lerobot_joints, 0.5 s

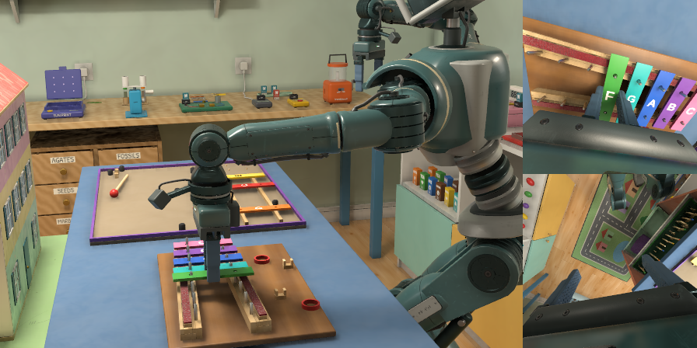R joints 138 59 -110 121 -59 97 -121, 339 -241 228, 0 0 -100, 0 100 0, 110. L joints 80 114 -86 77 -85 85 7, 171 719 55, 1 1 -100, 70 -72 0, 25. Torso joints 249. Base. Camera -480 1554 505, 53 -80 -26, -84 -55 -2
{"right_j1.pos": 137.5, "right_j2.pos": 59.4, "right_j3.pos": -109.6, "right_j4.pos": 120.6, "right_j5.pos": -58.9, "right_j6.pos": 97.4, "right_j7.pos": -121.0, "right_grip.pos": 100, "left_j1.pos": 79.5, "left_j2.pos": 114.3, "left_j3.pos": -86.1, "left_j4.pos": 77.3, "left_j5.pos": -84.9, "left_j6.pos": 84.6, "left_j7.pos": 7.3, "left_grip.pos": 23, "t1.pos": 248.8, "forward.pos": 0.0, "left.pos": 0.0, "turn_left.pos": 0.0}

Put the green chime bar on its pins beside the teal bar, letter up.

{"right_j1.pos": 137.5, "right_j2.pos": 59.5, "right_j3.pos": -109.6, "right_j4.pos": 120.6, "right_j5.pos": -58.9, "right_j6.pos": 97.4, "right_j7.pos": -121.0, "right_grip.pos": 100, "left_j1.pos": 79.5, "left_j2.pos": 114.2, "left_j3.pos": -87.2, "left_j4.pos": 77.3, "left_j5.pos": -84.6, "left_j6.pos": 83.5, "left_j7.pos": 7.3, "left_grip.pos": 0, "t1.pos": 248.8, "forward.pos": 0.1, "left.pos": -0.1, "turn_left.pos": 0.0}
